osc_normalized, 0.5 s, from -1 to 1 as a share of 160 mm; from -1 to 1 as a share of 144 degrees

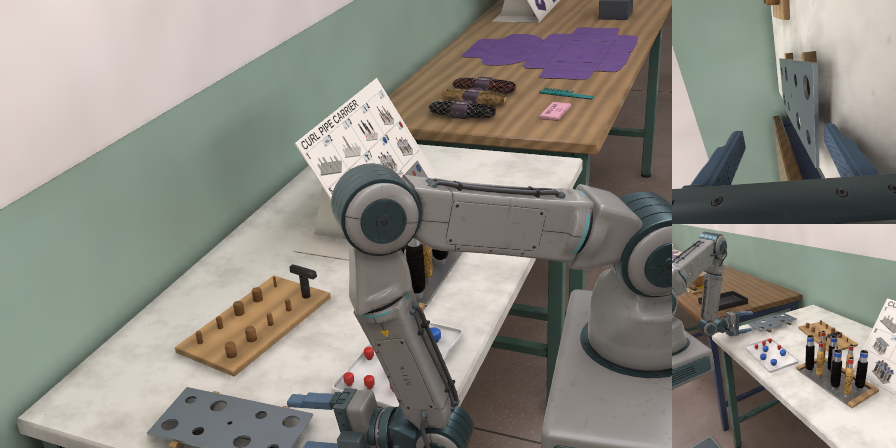R 526 167 58, 99 -5 -16, -16 1 -99, 78. Base. Camera 62 1058 906, 35 -82 -46, -94 -34 -10

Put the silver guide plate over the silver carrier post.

[0.215, -0.025, -0.035, 0.000, 0.000, 0.000, -0.42, 0.000, 0.000, 0.000]
